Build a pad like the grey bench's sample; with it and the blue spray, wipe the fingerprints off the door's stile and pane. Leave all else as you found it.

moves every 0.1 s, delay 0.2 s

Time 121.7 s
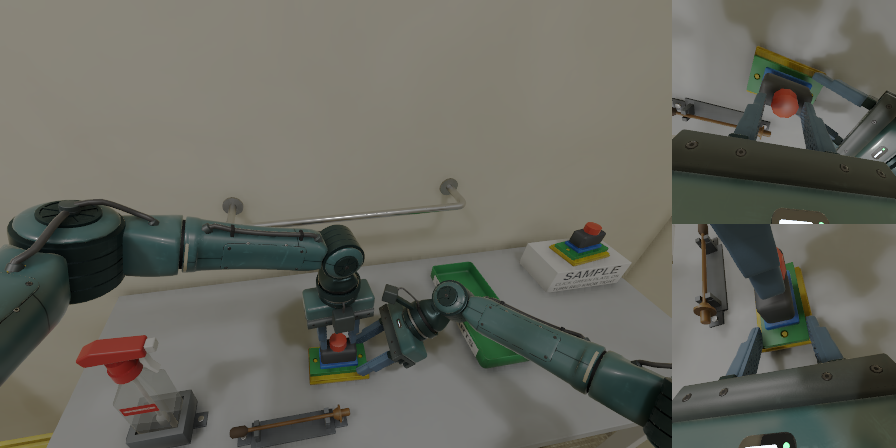C537 R508645338424565491489500599053e593589284 L501630337500600500594500533043e434552310 E500537

L500500500500445501500
L500500500500448501500
L500499500500467500500e499499500
L500500500500488500500
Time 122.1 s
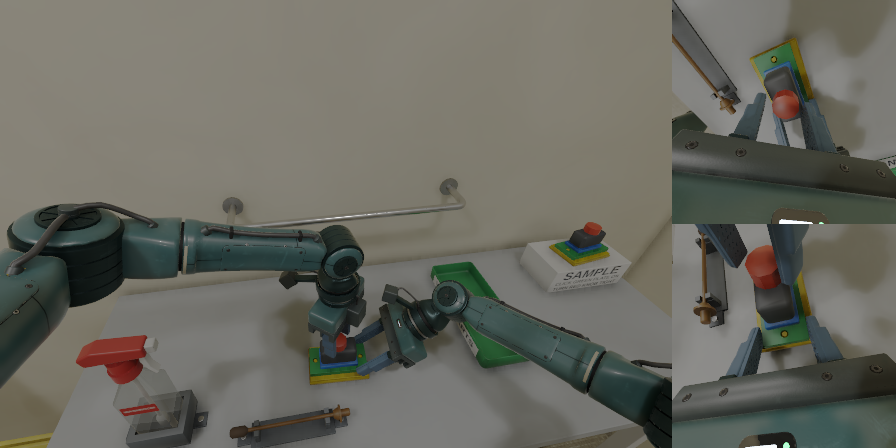C537 R508645338424565491489500599053e593589284 L501631337500600500540500592043e434553310 E500537

hold
L500500500500501500460
L500500500500501500460
L500500500500500500460
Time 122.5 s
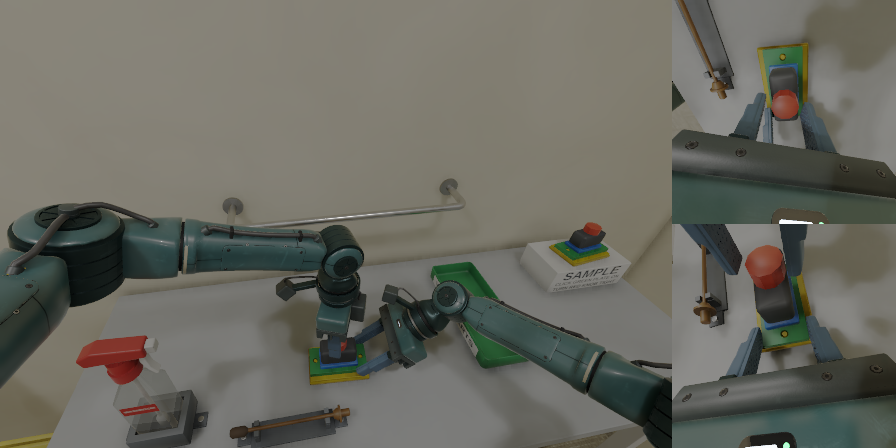C537 R508645338424565491489500599053e593589284 L501631337500600500521500598043e434553310 E500537

hold
hold
hold
L500500499500523500500
L500500499500546499500
